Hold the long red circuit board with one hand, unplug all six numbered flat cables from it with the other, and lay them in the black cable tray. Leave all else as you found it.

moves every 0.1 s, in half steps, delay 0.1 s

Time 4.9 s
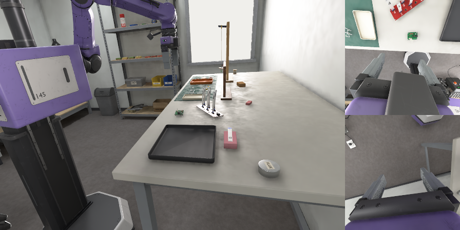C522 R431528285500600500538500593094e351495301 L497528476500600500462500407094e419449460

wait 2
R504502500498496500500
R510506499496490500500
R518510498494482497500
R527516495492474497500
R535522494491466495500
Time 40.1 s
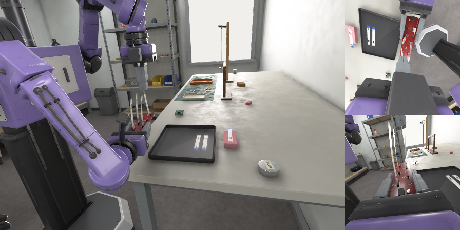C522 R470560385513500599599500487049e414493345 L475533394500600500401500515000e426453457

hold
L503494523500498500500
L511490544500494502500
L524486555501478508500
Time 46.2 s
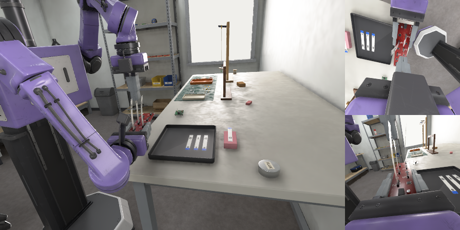C522 R470560385513500599599500487049e414493345 L469539388500600500401500515000e427454455

L500494500
L500488500
L500476500
L500464500
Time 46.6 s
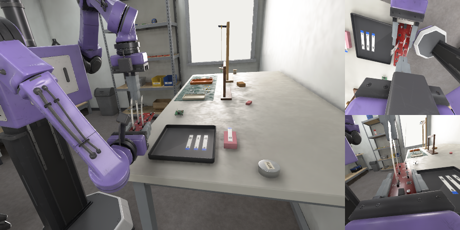C522 R470560385513499599599500487049e414493345 L469538388500600500401500515000e427454455

L500460500
hold
hold
hold
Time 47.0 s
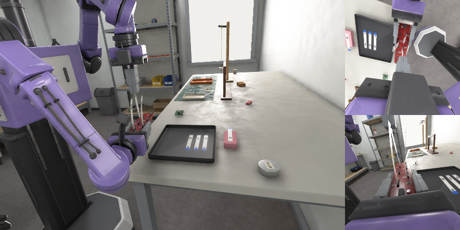C522 R469560385513500599599500487049e414493345 L469533389500600500401500515000e426453456

hold
L505494523500498500500
L511490546500494502500
L523486559499478510500
L536486557498460518500
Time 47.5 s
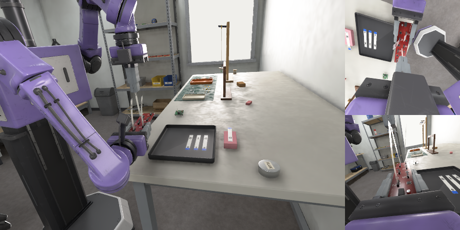C522 R470560385513500599599500487049e414493345 L470533392500600500401500514000e426452460

L542492537497444524500
L548496518497436526500
L548498504497432528500
L547498497493432527500
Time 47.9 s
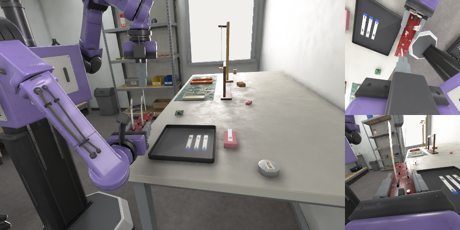C522 R470560385513500599599500487049e414493345 L476531398488599496402488486000e432454462

L547498495491432527500
L549498494487432525500
L550502490485430524500
L552508490483430524500
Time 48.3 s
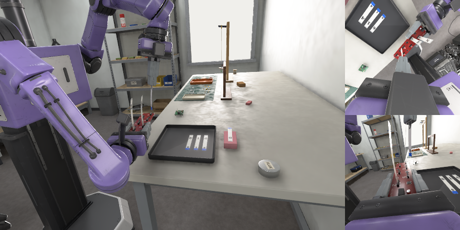C522 R470560385513500599599500487049e414493345 L483531397478596485416473454000e438458463

L552526488481430524500
L554544490479430522500
L554572488478430520500
L555596490478432516500
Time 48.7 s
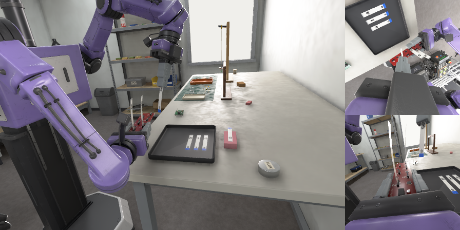C522 R470560385513500599599500487049e414493345 L491535395475591467442459430000e444462465

L551614492478436514500
L550624500479442510500
L541624509483454508500
L532620520487466505500e539546513
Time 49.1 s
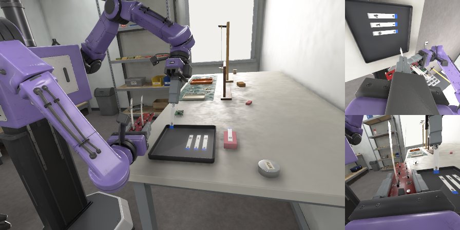C522 R470560385513500599599500487049e414493345 L499551394481584450470446421000e451468468

L523610529
L516602534496488500500
L512590536
L508580533500498500528
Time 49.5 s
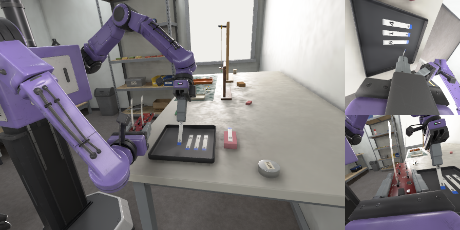C522 R470560385513500599599500487049e414493345 L503568398486582444481443420000e456475470

L505556525
hold
hold
hold
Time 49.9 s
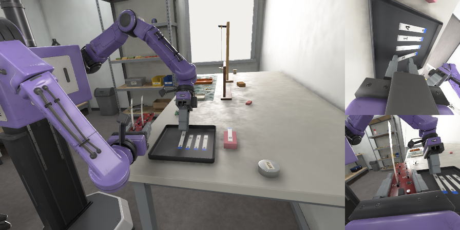C522 R470560385513500599599500487049e414493345 L504577401486582444481443420028e459479471

hold
hold
L502482516500502498500
L501462530502508496500
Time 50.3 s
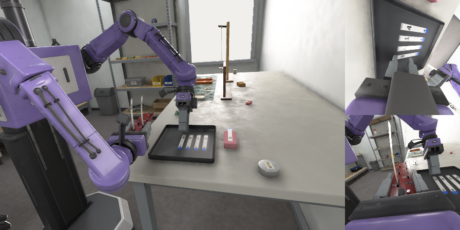C522 R470560385513500599599500487049e414493345 L504577402486582444481443420028e459479471

L489442527505524489500
L470432513510544483500
L456430495515560478500
L448430482519568474500
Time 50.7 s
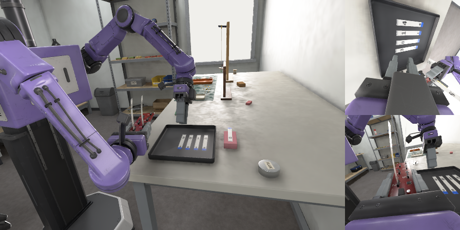C522 R470560385513500599599500487049e414493345 L501568405483585450463448423028e455472472

L446432478519570474500
L444432475519572472500
L446434476519572472500
L446432476519572472500
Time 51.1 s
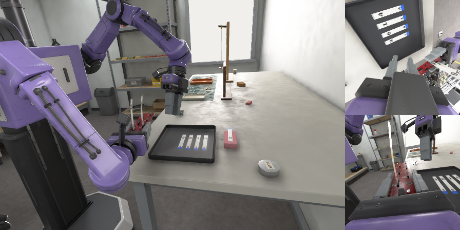C522 R470560385513500599599500487049e414493345 L494558402481591464434461436028e449466468

L446434476519572472500
L449432474519572474500
L448432476519572474500
L451432474519572474500e440470465
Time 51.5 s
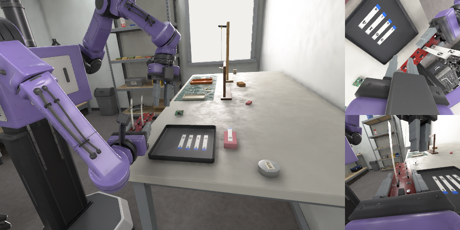C522 R470560385513500599599500487049e414493345 L485547397485597482408479467028e439459462

L451432474519572472500e437470467
L451436470519570472500
L455454456517560476500
L459476441514548482500e475506459
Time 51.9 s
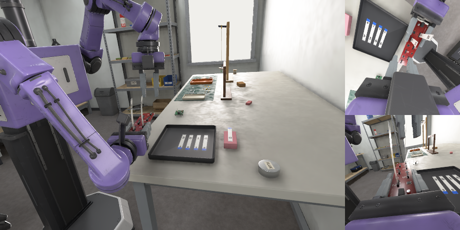C522 R469560385513500599599500487049e414493345 L478537393495600496400495501028e430455457

L470502432509532489500e499524458
L480518433e511532459
L490520450e512526469
Le506516483
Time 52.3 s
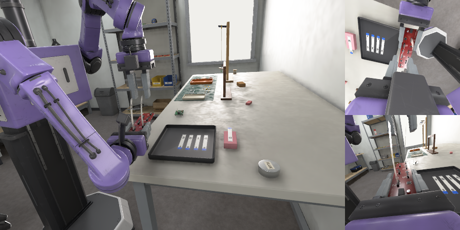C522 R470560385513500599599500487049e414493345 L474538383500600501401499515028e430459450

hold
hold
hold
hold
L500500500500500500472
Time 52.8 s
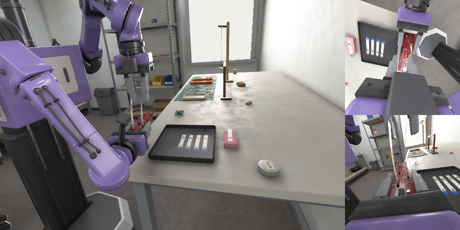C522 R470560385513500599599500487049e414493345 L473539382500600500401500515028e431460449

hold
hold
hold
L500496500
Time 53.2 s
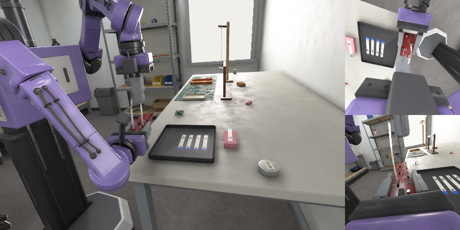C522 R470560385513500599599500487049e414493345 L473539381500600500401500515000e431460449

L500488500
L500478500
L500466500
L500462500
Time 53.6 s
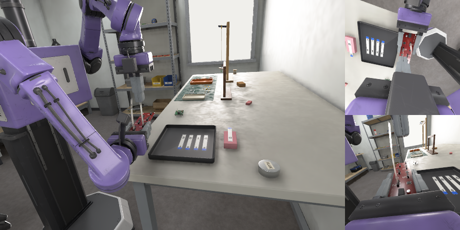C522 R470560385513500599599499487049e414493345 L473538381500600500401499515000e430460450

L500466500
hold
hold
hold
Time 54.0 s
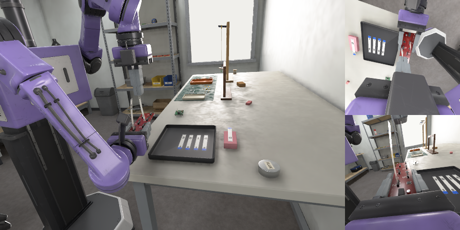C522 R469560385513500599599500487049e414493345 L473533381500600500401500515000e430459450

hold
L503496523500498500500
L509490545500494502500
L519486563499478508500
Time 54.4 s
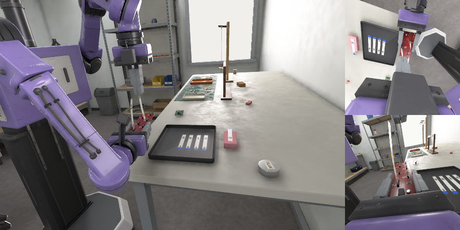C522 R470560385513500599599500487049e414493345 L474533384500600500401500514000e430458452

L525486565498460516500
L528490550497446524500
L529496532497436528500
L528498517495432528500
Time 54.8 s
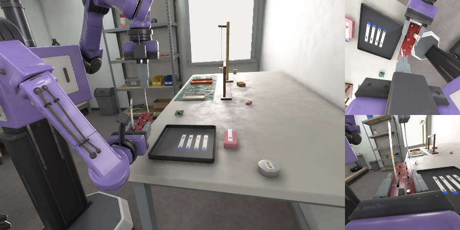C522 R470560385513500599599500487049e414493345 L478531392490599497401490491000e433457457

L529498511493432527500
L529498509491430527500
L531498508487432527500
L532502506485430526500
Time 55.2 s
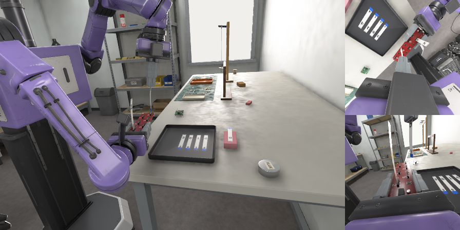C522 R470560385513500599599500487049e414493345 L482531394479597487413475457000e438459460

L534508504483430524500
L534522502481430522500
L534542502479430522500
L536572504478430520500
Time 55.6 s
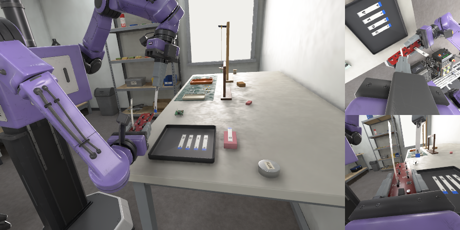C522 R470560385513500599599500487049e414493345 L487534394475592470438461432000e441460465

L538596504478432518500
L538616506478436514500
L535624510481442512500
L530624518483454508500
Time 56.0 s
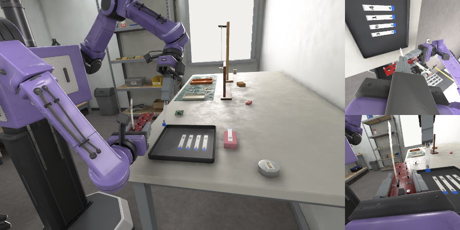C522 R470560385513500599599500487049e414493345 L493549394480585451468448421000e447463469

L525618525487466505500
L518610532
L514602538496490500500
L510592537e533542510
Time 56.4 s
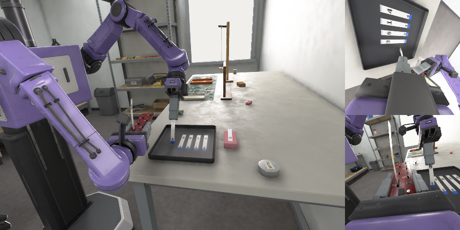C522 R470560385513500599599500487049e414493345 L496567399486582444480443421000e454470473

L508578533500498500528e527538507
L505554523
L503530512
hold
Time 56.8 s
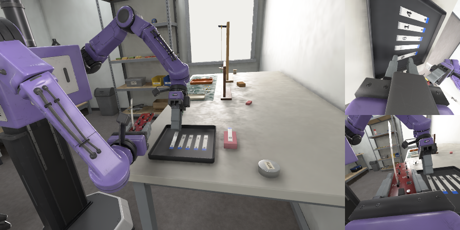C522 R470560385513500599599500487049e414493345 L497577403486582444481442420028e457475474

hold
hold
hold
L502482516500502498500
L501462528502508496500
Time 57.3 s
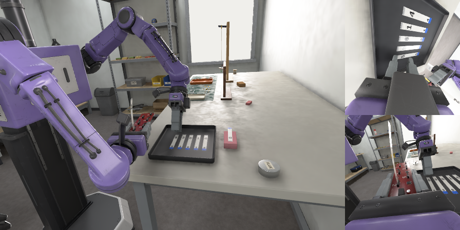C522 R470560385513500599599500487049e414493345 L497577403486582444481443420028e457475474

L489442525507524489500
L469432506512544483500
L455430485517560478500
L447430470517568474500
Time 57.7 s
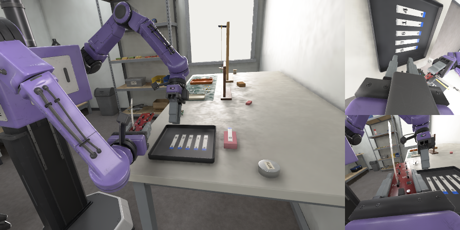C522 R470560385513500599599500487049e414493345 L494567406484585450463448423028e452468474

L446432465519572474500
L446434463519572472500
L446434463519572472500
L446434463519572472500
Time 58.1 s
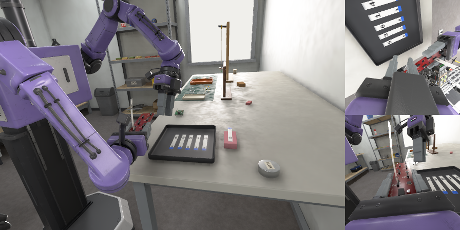C522 R470560385513500599599500487049e414493345 L486557400481592466430463439028e445462467

L448432464519572474500
L448432464519572474500
L450432464519572474500
L450432464519570472500
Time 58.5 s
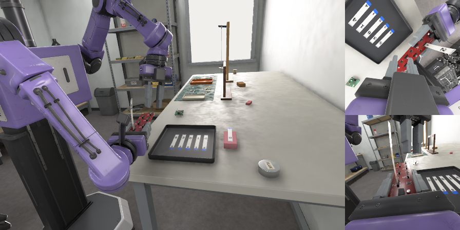C522 R470560385513500599599500487049e414493345 L478547394485597483408479467028e437458461

L452432462519570472500
L453436458519570474500
L454454444517562478500e466500460
L460478431512550481500e483514454
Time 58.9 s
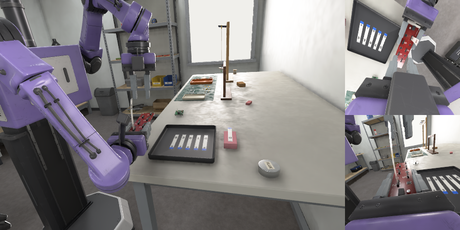C522 R469560385513500599599500487049e414493345 L471537388495600496400495501028e429455456

L470502426508532487500e503528454
L480518431e517536458
L488520450e519530472
Le512520483
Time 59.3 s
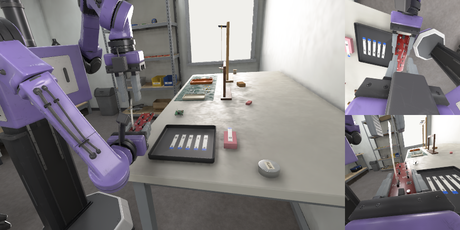C522 R470560385513500599599500487049e414493345 L467538378500600500401500515028e430460449

hold
hold
hold
hold
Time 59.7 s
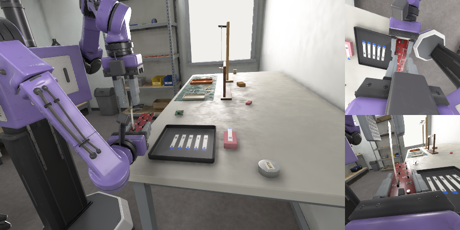C522 R470560385513500599599500487049e414493345 L467539376500600500401500515028e431461448

L500500500500500500472
hold
hold
hold
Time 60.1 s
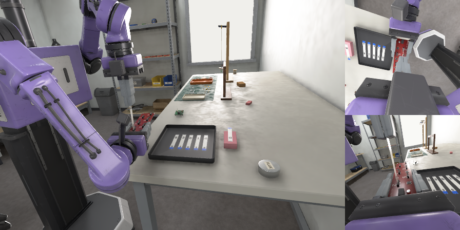C522 R470560385513500599599500487049e414493345 L467539376500600500401500515000e431461448

hold
L500492502
L500484502
L500472502
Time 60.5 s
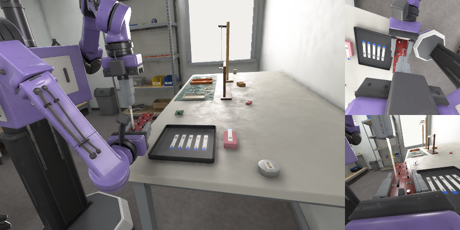C522 R470560385513500599599500487049e414493345 L467539376500600500401500515000e431461448

L502462500
L502462500
hold
hold
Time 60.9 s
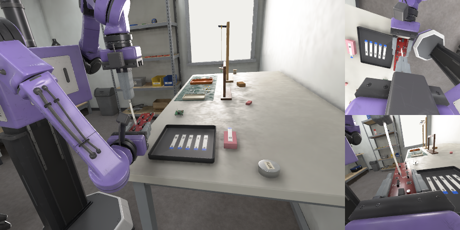C522 R470560385513500599599500487049e414493345 L467534376500600500401500515000e430460449

hold
hold
L501496524500494500500
L505490547502486502500
L513486564501470508500
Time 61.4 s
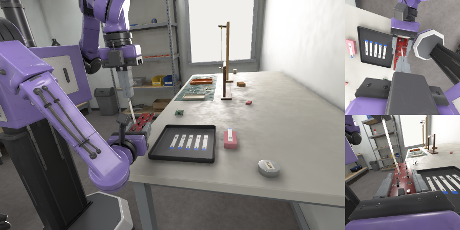C522 R470560385513500599599500487049e414493345 L467533377500600500401500514000e430458451

L518486567500454514500
L524490555497442522500
L528494539495434526500
L529498528491432529500
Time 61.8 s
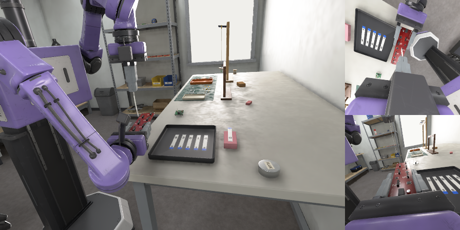C522 R469560385513500599599500487049e414493345 L470531387493600499401493491000e431456457

L532498522489430529500
L534498520487430529500
L534498520487430527500
L534498518485430526500
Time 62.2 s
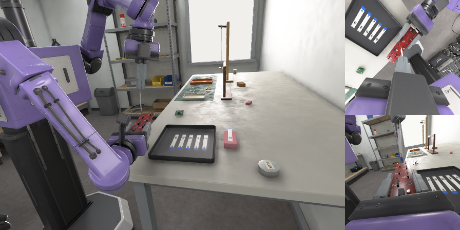C522 R470560385513500599599500487049e414493345 L474531390482598490410479461000e435457461

L534498516481432524500
L536496516479432524500
L538498517477432522500
L540510517476430519500
